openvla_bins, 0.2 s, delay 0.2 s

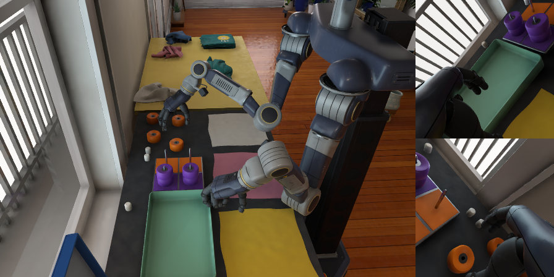R -125 -56 1285, 0 80 59, -93 22 -29, 75, tips 15 1 124, 24 91 126, 6 92 125, -10 40 66, -21 39 60. L 50 185 915, -1 80 60, 96 18 -23, 75, tips 14 -2 124, 24 -91 126, 6 -92 125, -10 -40 66, -21 -39 60. Base. Camera 848, 0 -80 -60

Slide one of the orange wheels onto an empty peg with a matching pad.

127 141 139 127 126 128 201 128 128 128 128 128 128 128 128 128 128 128 128 128 128 128 128 128 128 128 128 128 197 128 128 128 128 128 128 128 128 128 128 128 128 128 128 128 128 128 128
